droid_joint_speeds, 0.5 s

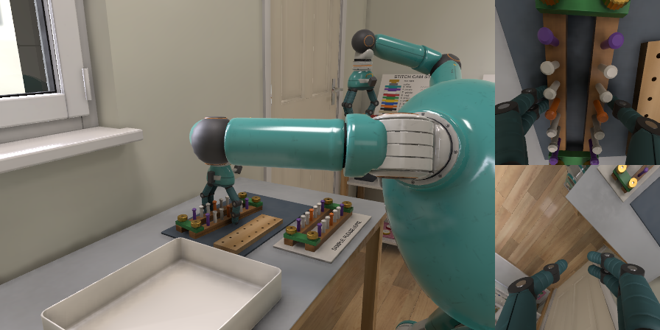R joints 119 112 -59 125 121 -105 0, 349 -348 252, -1 0 -100, 68 74 -1, 29, tips 0 -24 145, 12 23 147, -12 23 147. L joints 111 48 -80 82 -89 83 -130, 580 102 23, 0 1 -100, -99 16 0, 83, tips 0 52 145, 12 -49 146, -12 -48 146. Torso joints 358. Base. Camera -55 900 445, 54 -80 -27, -83 -56 -2

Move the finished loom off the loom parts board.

[0.00, 0.00, 0.00, 0.00, 0.00, 0.00, 0.00, 0.77, 0.000, 0.000, 0.000, 0.000, 0.000, 0.000, 0.000, 0.000, 0.000, 0.00, 0.00, 0.00, 0.00, 0.00, 0.00, 0.00, 0.53, 0.000, -0.055, -0.006, 0.000, 0.042, -0.003, 0.000, 0.036, -0.003, 0.000, 0.000, 0.000, 0.000]
